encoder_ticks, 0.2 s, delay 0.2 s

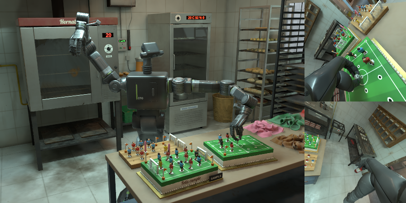R joints 1 142 38 71 -50 91 -165, 375 -333 591, 0 0 -100, 100 0 0, 96, tips 15 -12 123, 21 106 124, 4 106 125, -13 107 122, -28 104 102. L joints 79 88 -80 75 121 -67 -82, 412 579 109, 15 17 -98, -55 83 6, 9, tips 15 -34 124, 23 -59 125, 6 -58 125, -10 -43 56, -22 -42 51. Torso joints 291. Base. Camera 1995 283 756, -96 -12 -26, -12 99 -1
2059,3666,2476,2861,1484,3078,174,96,15,-12,123,21,106,124,4,106,125,-13,107,122,-28,104,102,2951,3054,1134,2901,3423,1289,1116,9,15,-34,124,23,-59,125,6,-58,125,-10,-43,56,-22,-42,51,291,0,0,2048

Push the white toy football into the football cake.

2059,3667,2476,2862,1484,3078,174,96,15,-12,123,21,106,124,4,106,125,-13,107,122,-28,104,102,2936,3042,1127,2887,3432,1306,1102,0,15,-42,122,23,-56,124,6,-54,124,-10,-43,56,-22,-42,51,291,0,0,2048
